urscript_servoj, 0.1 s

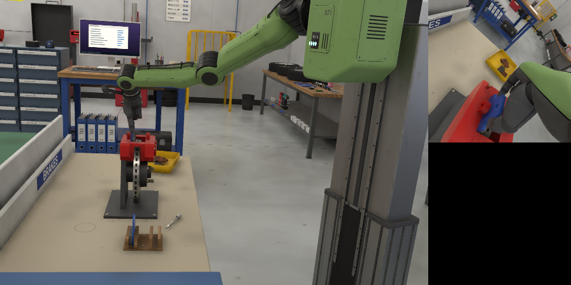R joints 32 46 41 -83 78, 406 -676 308, -11 4 -99, -32 -95 0, 27, tips 15 18 124, 15 75 125, 6 45 63, -10 43 56. Torso joints 935. Base. Camera 808 870 679, -42 -87 -25, -91 42 6
servoj([0.5634, 0.8000, 0.7187, -1.4445, 1.3584])
rq_move(183)
set_thumb([0.015, 0.018, 0.124])
set_index([0.015, 0.075, 0.125])
set_middle([0.006, 0.045, 0.063])
set_ring([-0.010, 0.043, 0.056])
set_torso([0.935])
set_base([0.000, 0.000, 0.0000])

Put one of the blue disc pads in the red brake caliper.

servoj([0.5587, 0.7969, 0.7115, -1.4273, 1.3688])
rq_move(222)
set_thumb([0.017, 0.037, 0.120])
set_index([0.017, 0.056, 0.121])
set_base([0.000, 0.000, -0.0005])
